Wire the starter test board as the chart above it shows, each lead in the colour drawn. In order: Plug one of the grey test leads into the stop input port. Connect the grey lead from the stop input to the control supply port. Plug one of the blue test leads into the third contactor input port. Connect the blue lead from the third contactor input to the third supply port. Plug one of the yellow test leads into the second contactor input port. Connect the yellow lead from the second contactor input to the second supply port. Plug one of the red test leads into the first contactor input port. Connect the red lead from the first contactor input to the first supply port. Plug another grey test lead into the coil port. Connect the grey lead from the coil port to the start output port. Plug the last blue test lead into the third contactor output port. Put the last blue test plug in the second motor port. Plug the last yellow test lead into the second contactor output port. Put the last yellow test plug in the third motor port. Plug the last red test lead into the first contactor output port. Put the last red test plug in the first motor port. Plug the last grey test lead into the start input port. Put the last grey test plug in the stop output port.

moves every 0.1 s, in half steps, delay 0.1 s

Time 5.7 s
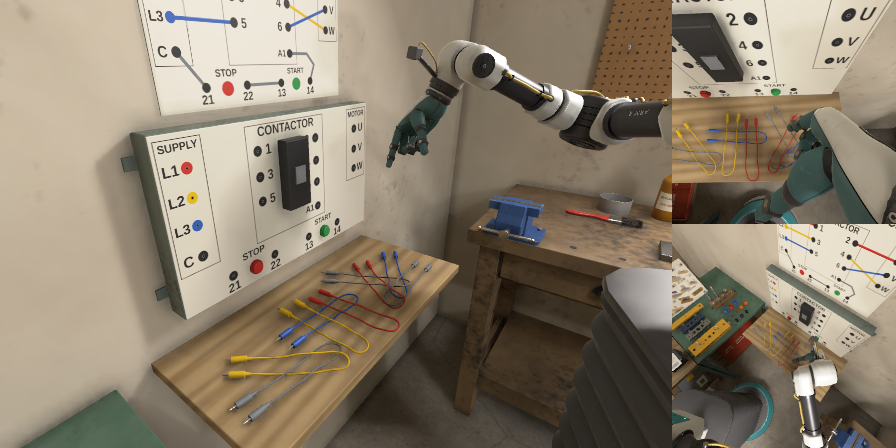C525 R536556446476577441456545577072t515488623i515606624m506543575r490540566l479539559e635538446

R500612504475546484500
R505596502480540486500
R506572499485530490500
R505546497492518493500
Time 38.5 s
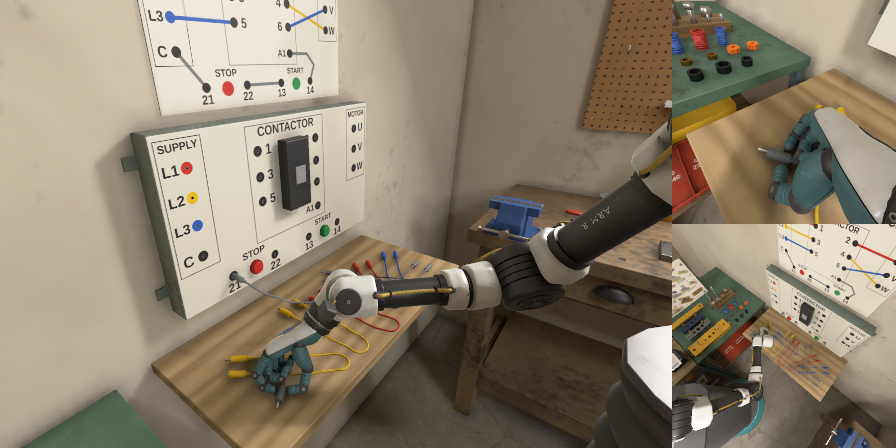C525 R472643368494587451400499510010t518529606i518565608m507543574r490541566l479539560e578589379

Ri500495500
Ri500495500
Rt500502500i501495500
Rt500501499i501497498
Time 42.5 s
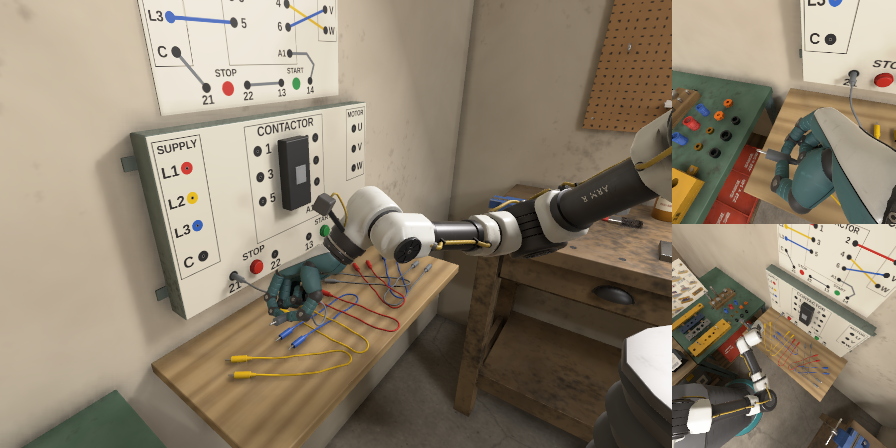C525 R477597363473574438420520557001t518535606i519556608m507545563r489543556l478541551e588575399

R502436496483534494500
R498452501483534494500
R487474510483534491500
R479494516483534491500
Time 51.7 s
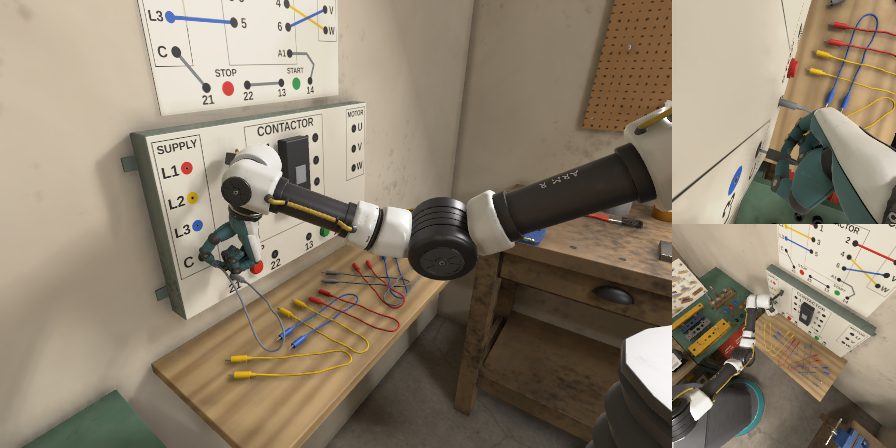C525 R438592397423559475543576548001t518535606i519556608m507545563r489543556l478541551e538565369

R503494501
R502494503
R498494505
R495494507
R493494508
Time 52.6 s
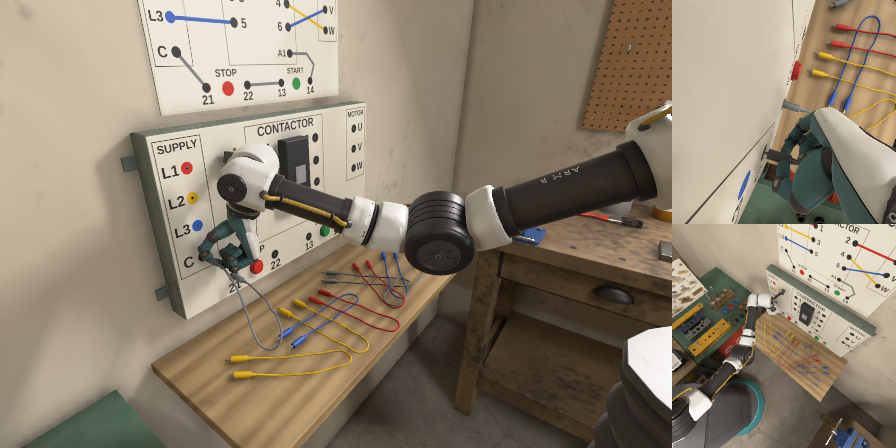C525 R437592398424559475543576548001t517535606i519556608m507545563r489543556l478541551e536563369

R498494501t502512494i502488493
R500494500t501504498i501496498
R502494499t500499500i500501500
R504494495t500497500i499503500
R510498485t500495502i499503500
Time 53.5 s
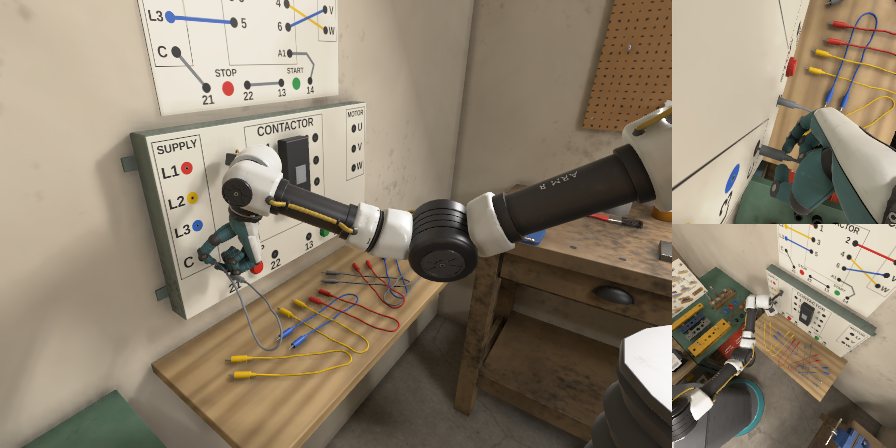C525 R439592396423559475543576548007t516531607i518560608m507545563r489543556l478541551e539566369

Rt501504501i500494500m499499511r501498510l501498508
Rt501504501i500494500r500499508
Rt500504500i500494499
Rt500503500i500499499
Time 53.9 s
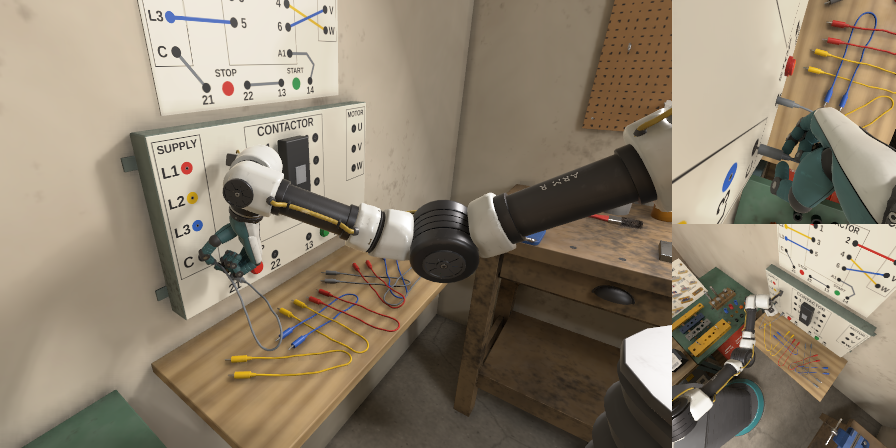C525 R439592396423559475543576548001t517534607i518557609m506543573r490540565l479539558e539566369

Rt501500499i501497498
Rt501502498i501494497m500501498r500501498l500500498
R502496499t501503497i502493496m500500497r500500497
R498496501t500504498i501493497m500500497r500500497l501500497
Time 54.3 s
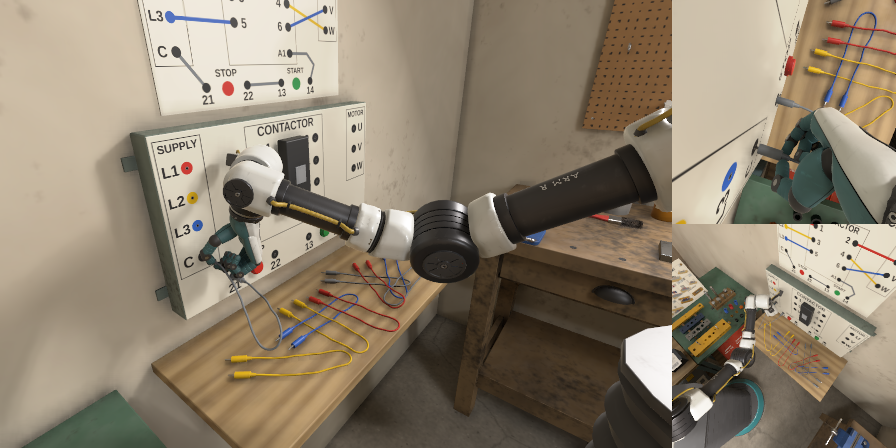C525 R439592396423559475543576548000t518535606i519555608m506543573r490540565l479539559e539566369

R493494504m500500497r500500497
R489494509t501506498i501493497m500500497r500500497l501501498
R487494510t501507497i501492496m500500497r500500497l500500498
R484494512t502508496i502491495m500500497r500500497l500500498
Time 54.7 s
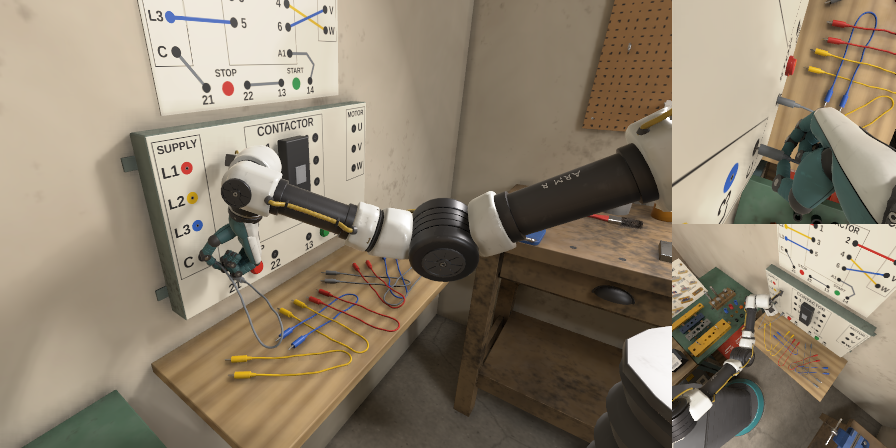C525 R439593396424560475544576548000t517536605i519554607m506543569r490540561l479540556e538565368

R482494513t502509496i502490495m500500497l500500498
R487494510t502510495i502489494m500500497r500501497l500501498
Ri501488493l500501498
Rm500501498
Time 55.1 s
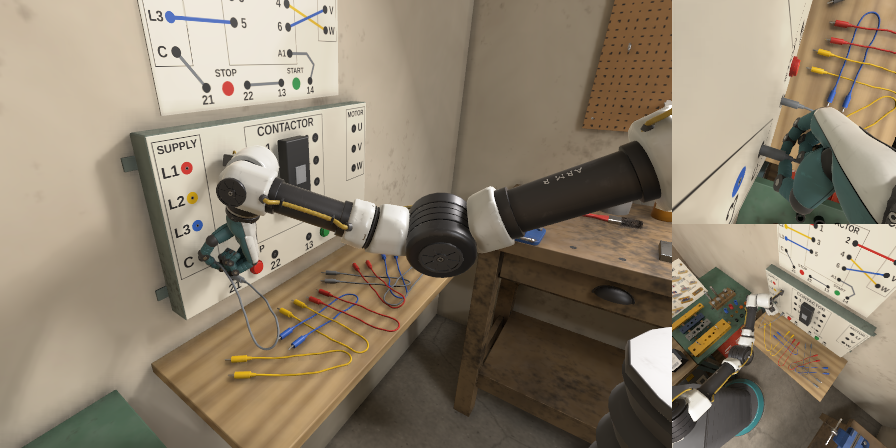C525 R437593397424559475544576548000t515537604i520555608m506543565r490540558l479540553e536563367

R492492507r500501499l500501499
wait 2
R495492503t504508497i502489493
R498492501t504502500i501497497m500501503r500500503l500500502
R502492499t503495502i499506499m500500506r500499508l501497505
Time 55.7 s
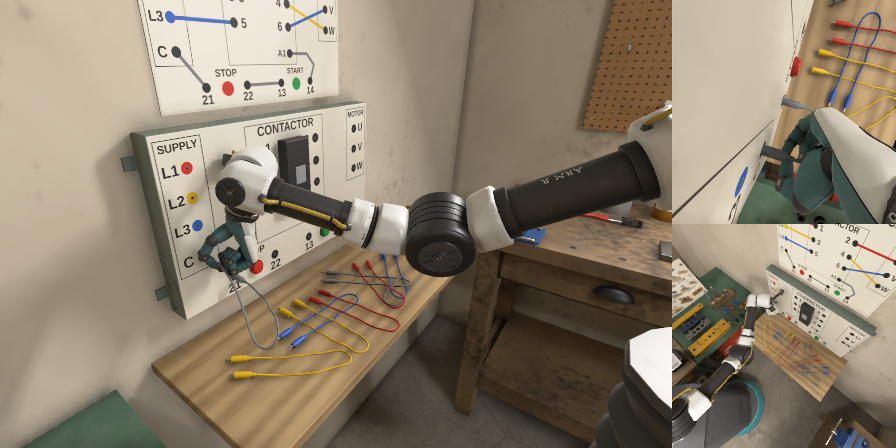C525 R437593397423559475544576548000t514537604i519555608m506544563r490542556l478541551e536563368

R506492499t503492503i498509499m500498509l500498504
R514486501t503492504i498509500m500499508
R526480501t502495502r500500502l500500502
R546470497t500499500i499501500r500500502
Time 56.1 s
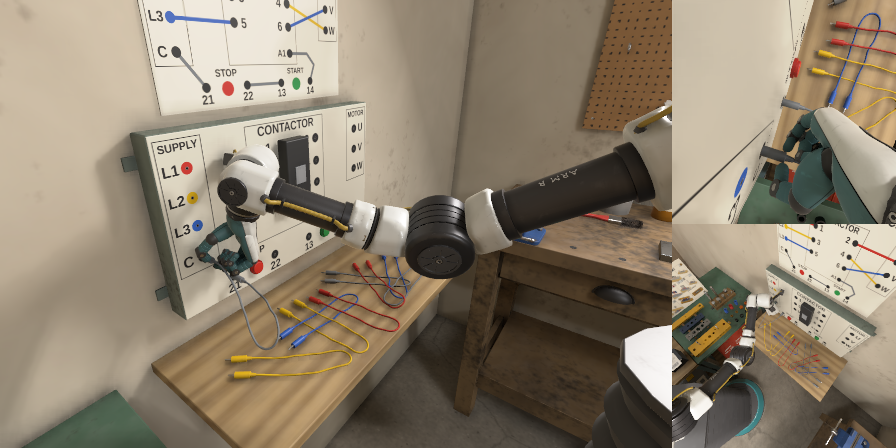C525 R437592398423559475543576548009t518530607i518564607m506543572r490541564l478539556e537564369

R562460488
R565442477i500499500l501500502
R558426472i500501500
R550424471501496502500l500500502
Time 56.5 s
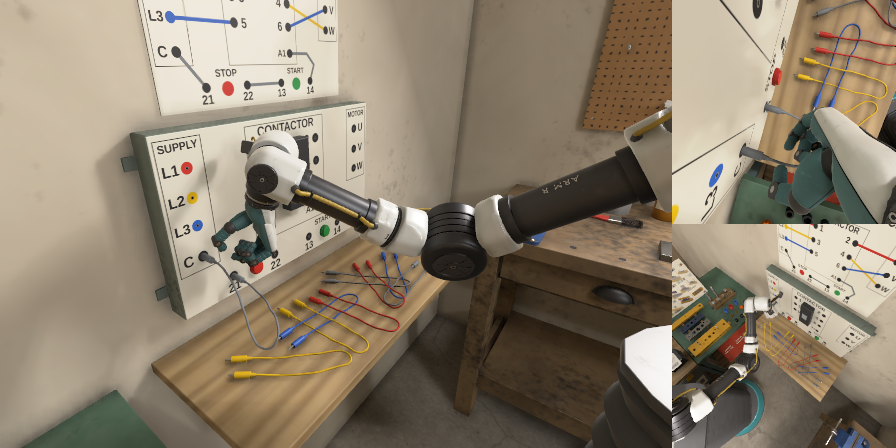C525 R448585396423559476543576548011t518529607i517565608m506544574r490541566l479539558e546570375

R544438477505490502500l500500501
R535476489510482501500
R527514503517472502500i500499500
R525538511520468503500
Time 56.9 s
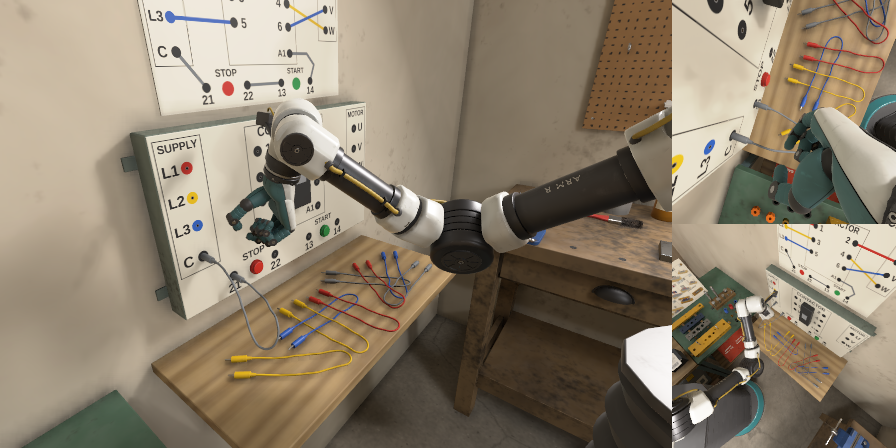C525 R456574392424559473539575554011t518529607i517566608m506544574r490541566l479539560e550570381

R524540514523466503500
R525538511523466503500
R524536510523466503500
R523536508521466504500
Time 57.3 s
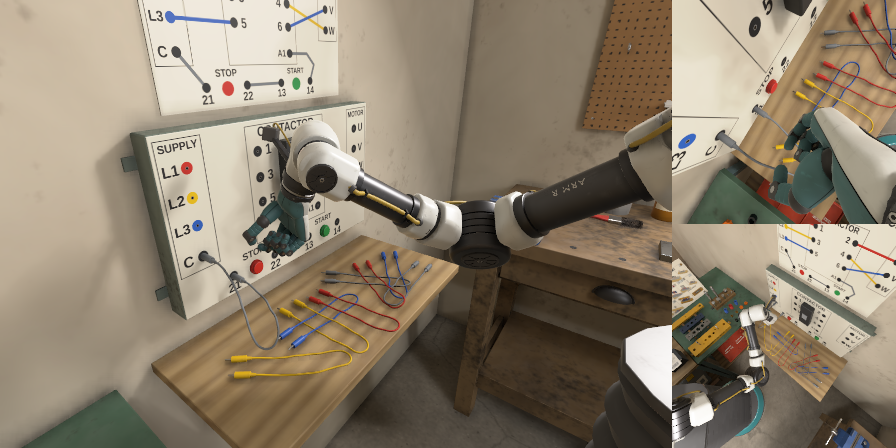C525 R461583394430563466524566572011t518529607i518566608m506544574r490541566l479539560e561573388

R523534508521468504500
R523534508523468503500
R521534509523466503500
R520536507523466503500
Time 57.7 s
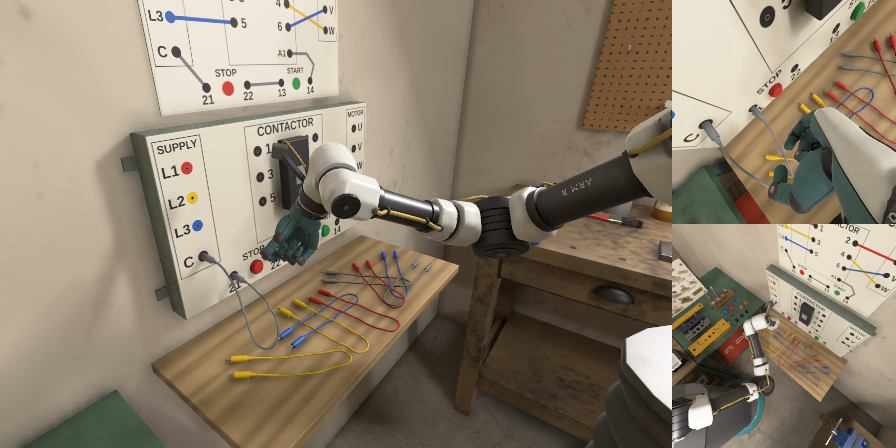C525 R466591396437567460504554584011t518529607i518565608m506544574r490541566l479539560e572573395

R518536508521466504500
R518538508522466506500
R517540509522466506500
R516542507521468504500
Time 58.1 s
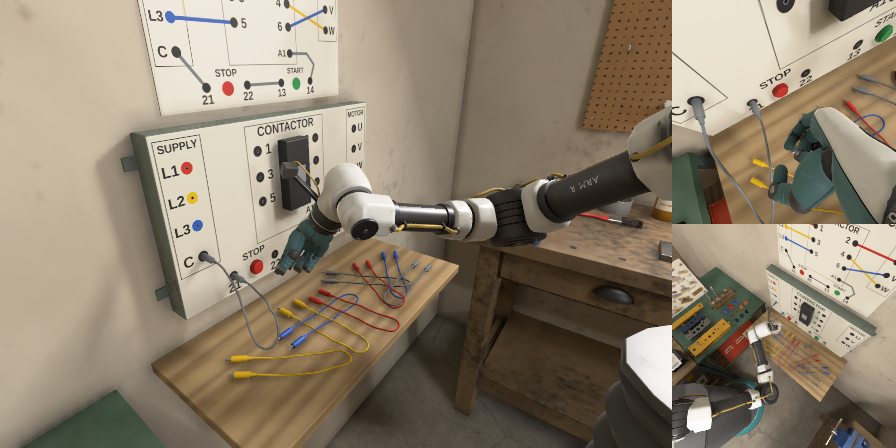C525 R470599398445571457482541590011t518529607i518565608m506544574r490541566l479539560e581571401

R514544508521468504500
R514548508524466505500
R516550507524466505500
R517552506521468504500
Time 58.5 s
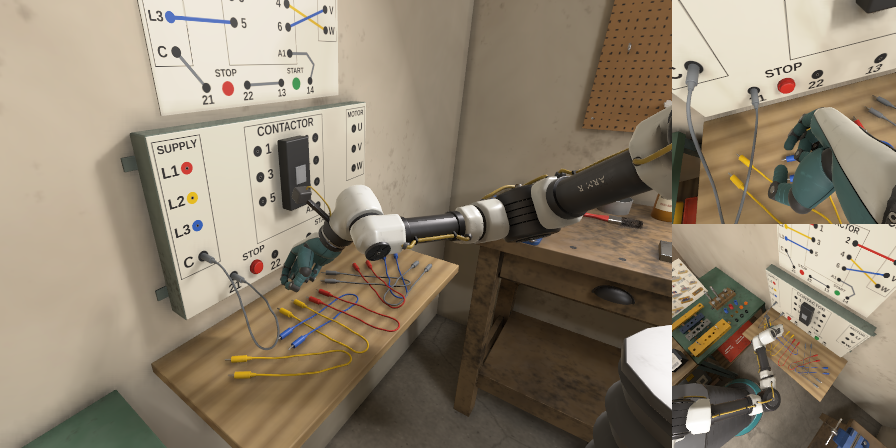C525 R473609400453577456460526588011t518529607i518565608m506544574r490541566l479539560e587570403

R519556505521468504500
R521558504523468503500
R524560502523468503500
R526560501524468505500
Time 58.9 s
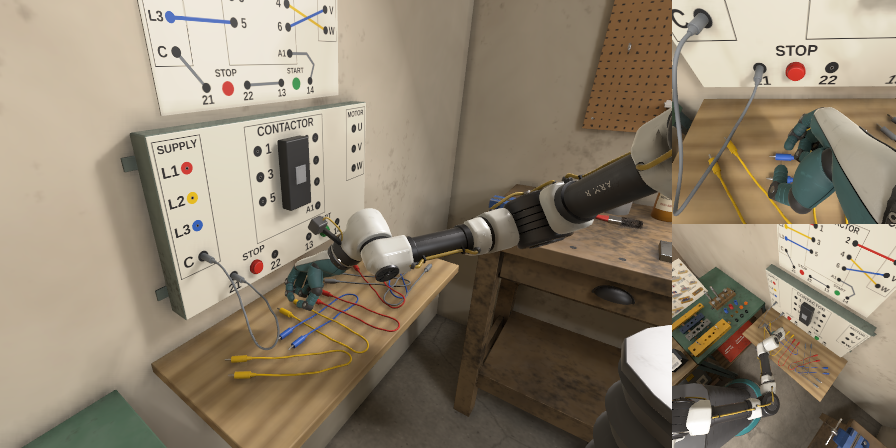C525 R477621402461582458440512579011t518529607i518565608m506544574r490541566l479539560e592573402

R528558500521468504500
R518536499513480502500
R506512499505492502500
R499498498
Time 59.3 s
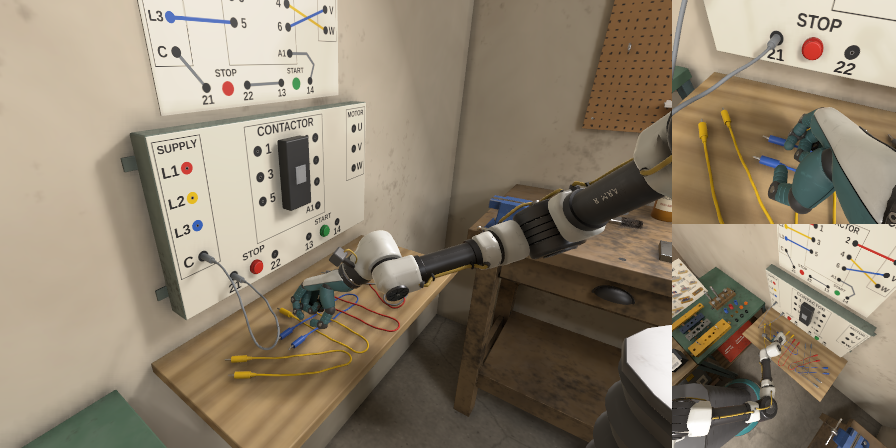C525 R482632402467587462425501566011t518529607i518565608m506544574r490541566l479539560e596576400

hold
hold
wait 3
R499498498
hold
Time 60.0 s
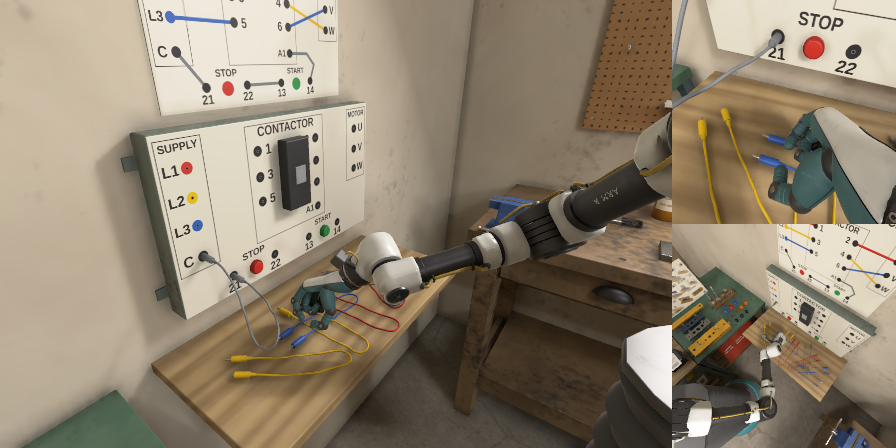C525 R482632402467587463425500566011t518529607i518565608m506544574r490541566l479539560e596577399

hold
hold
R496514493
R489532488500498500500
R485542486
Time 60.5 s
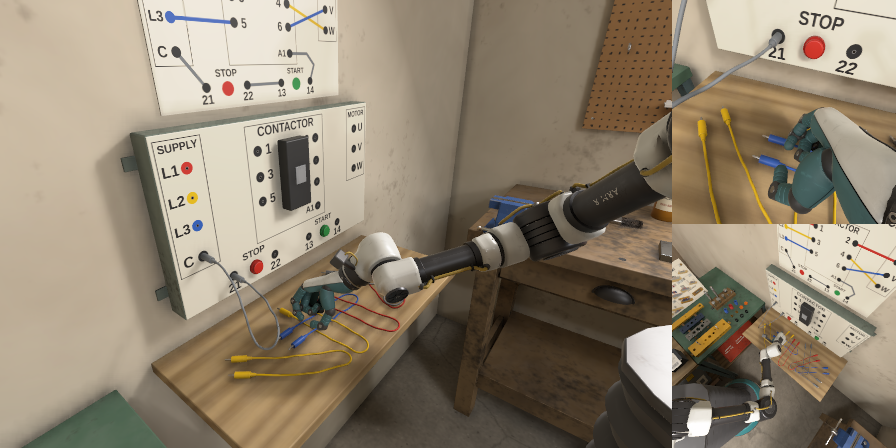C525 R481633402467587463425500566011t518529607i518565608m506544574r490541566l479539560e596578398

R485540486499498498500
R497528486
R508516486
R516510488
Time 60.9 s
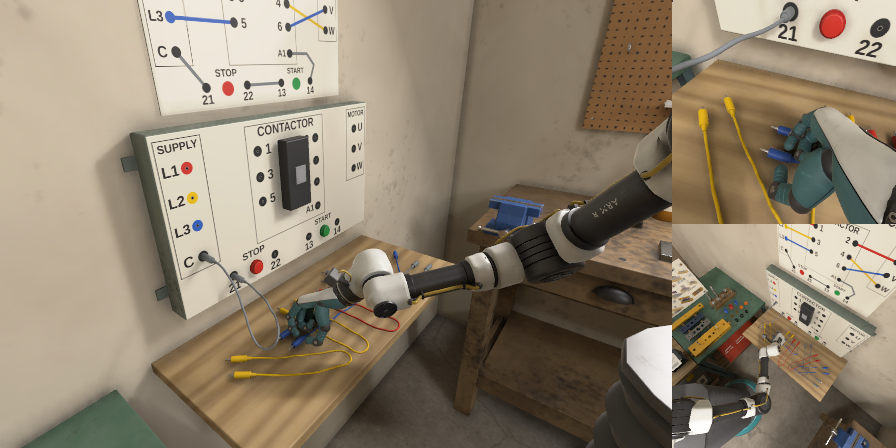C525 R479641400468587461424501565011t518529607i518565608m506544574r490541566l479539560e592584391

R515510489
R509506492
hold
R502502496500500500500t500499500
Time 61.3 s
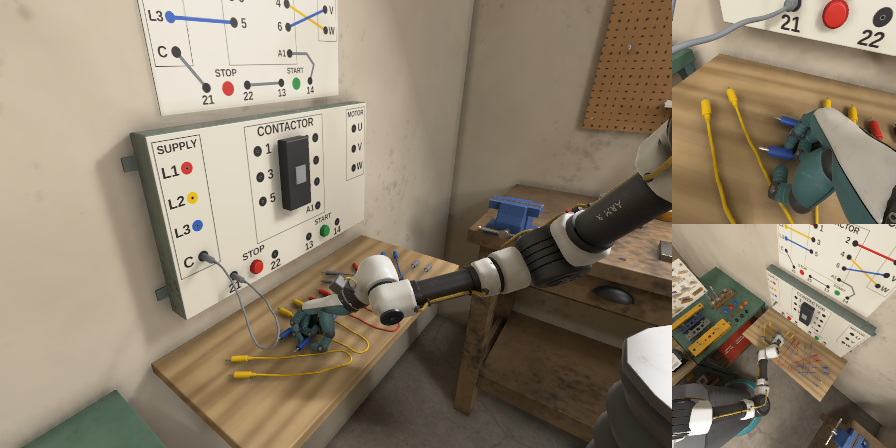C525 R481643398468587462424500565011t518529607i518566608m506544574r490541566l479539560e594585390

Rt500504500i501495500
hold
Rt500504500i499500500
Ri499502500
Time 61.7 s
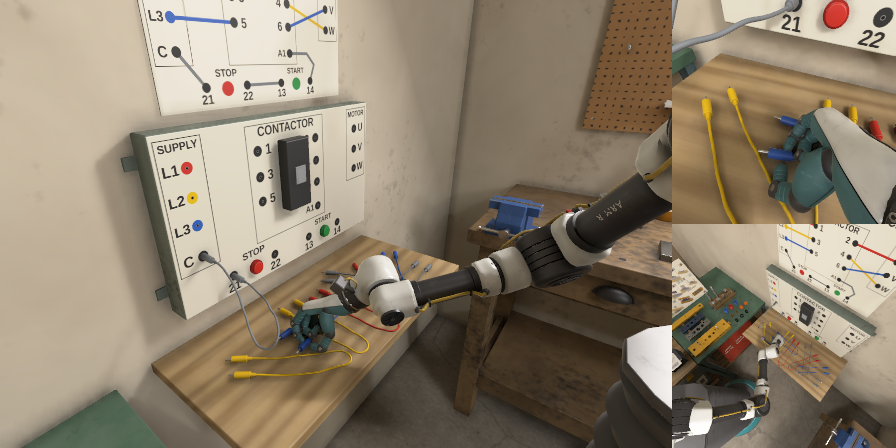C525 R481643398468587462424500564007t518531607i518562608m506544574r490541566l479539560e595585390

Rt499503500
hold
Rt500503500
hold
